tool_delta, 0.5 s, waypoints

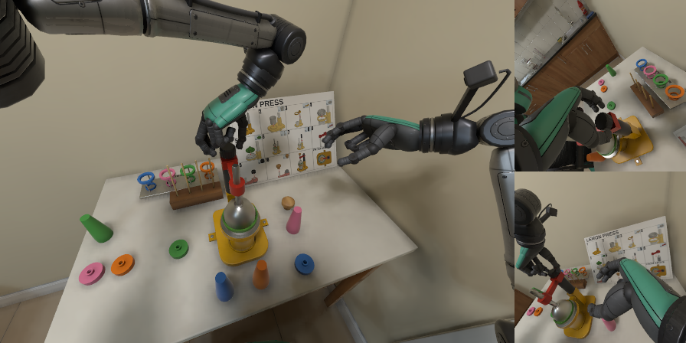R 169 231 316, -82 56 -12, -15 1 99, 53, tips 15 13 125, 23 80 125, 6 80 125, -10 40 66, -21 39 59. L -67 242 341, -1 100 0, 94 1 33, 45, tips 15 -17 124, 24 -77 126, 6 -77 125, -10 -40 66, -22 -39 60. Base. Camera 524, 1 68 73, 100 -1 0

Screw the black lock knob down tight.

R500500500500500500499t500499500i500500500r500500500l501500499 L499502501500500500487t500494500i500509500m500507500r500500500l500500500 B500500500
